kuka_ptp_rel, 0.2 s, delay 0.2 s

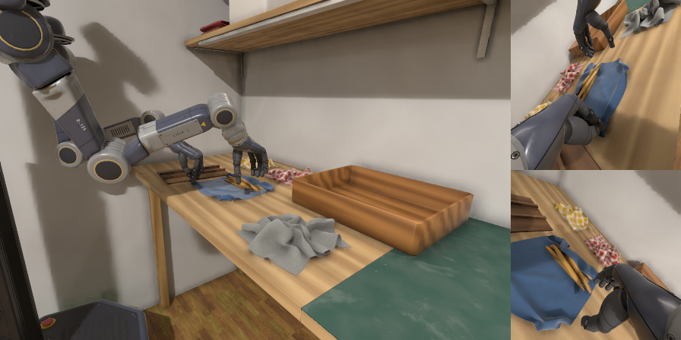R joints -22 32 39 86 8 -83 -44, 568 -174 832, 4 3 -100, 88 47 5, 64, tips 15 7 125, 21 87 125, 4 87 125, -13 87 122, -28 89 109. L joints -8 7 -18 102 3 -68 -1, 450 17 786, 5 -2 -100, -88 47 -5, 0, tips 13 -48 122, 22 -48 125, 3 -46 124, -13 -47 122, -28 -49 109. Torso joints 553. Base. Camera 226 -893 1070, 44 86 -27, 89 -46 1

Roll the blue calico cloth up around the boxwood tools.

R: PTP_REL {A1 -1.79, A2 3.14, A3 -1.70, A4 -4.79, A5 -5.20, A6 2.97, A7 6.47}
R: GRIP(87.6)
R: SET_little({little_x -0.1, little_y 0.9, little_z -1.4})
